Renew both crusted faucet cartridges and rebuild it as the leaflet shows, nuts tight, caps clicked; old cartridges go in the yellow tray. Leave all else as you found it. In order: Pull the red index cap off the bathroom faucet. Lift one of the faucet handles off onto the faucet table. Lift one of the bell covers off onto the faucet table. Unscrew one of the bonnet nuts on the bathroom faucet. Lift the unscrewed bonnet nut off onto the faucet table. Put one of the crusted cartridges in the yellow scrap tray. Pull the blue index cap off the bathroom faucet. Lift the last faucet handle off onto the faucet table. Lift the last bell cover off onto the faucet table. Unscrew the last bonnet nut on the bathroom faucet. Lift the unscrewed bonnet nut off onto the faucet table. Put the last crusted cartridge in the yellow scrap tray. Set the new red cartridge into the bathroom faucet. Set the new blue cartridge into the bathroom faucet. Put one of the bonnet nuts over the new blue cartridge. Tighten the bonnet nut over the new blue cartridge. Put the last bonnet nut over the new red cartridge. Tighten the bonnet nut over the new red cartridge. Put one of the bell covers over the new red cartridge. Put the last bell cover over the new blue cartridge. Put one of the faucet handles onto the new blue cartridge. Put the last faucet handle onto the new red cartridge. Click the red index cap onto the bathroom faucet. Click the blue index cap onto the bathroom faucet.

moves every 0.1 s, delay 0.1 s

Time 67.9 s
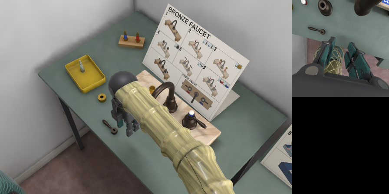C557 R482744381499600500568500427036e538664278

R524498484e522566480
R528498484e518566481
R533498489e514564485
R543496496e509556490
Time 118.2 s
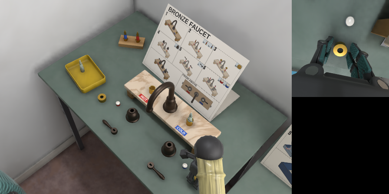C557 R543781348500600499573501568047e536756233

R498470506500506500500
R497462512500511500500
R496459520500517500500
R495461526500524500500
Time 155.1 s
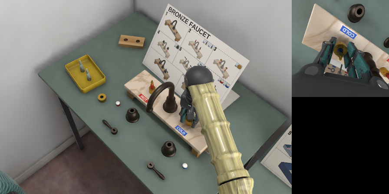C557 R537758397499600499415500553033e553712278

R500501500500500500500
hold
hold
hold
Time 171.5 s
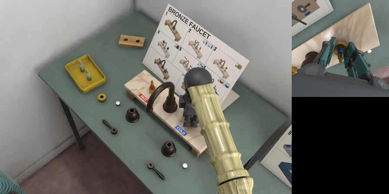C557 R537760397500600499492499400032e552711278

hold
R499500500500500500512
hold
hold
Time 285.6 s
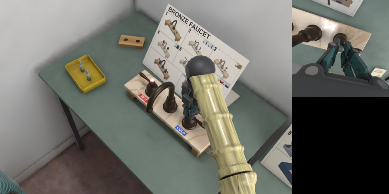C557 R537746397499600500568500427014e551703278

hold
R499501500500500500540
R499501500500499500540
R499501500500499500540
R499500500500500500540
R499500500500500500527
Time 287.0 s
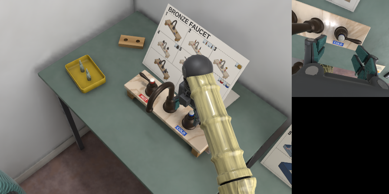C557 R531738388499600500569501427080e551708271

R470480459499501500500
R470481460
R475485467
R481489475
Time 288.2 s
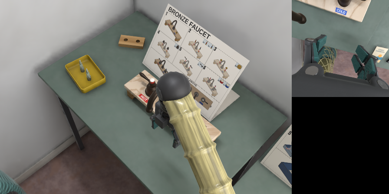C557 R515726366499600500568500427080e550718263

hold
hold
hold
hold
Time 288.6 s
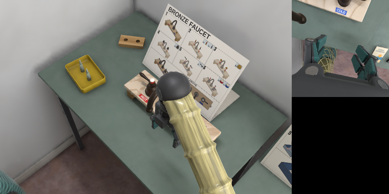C557 R515726366499600500568500427080e550718263

done
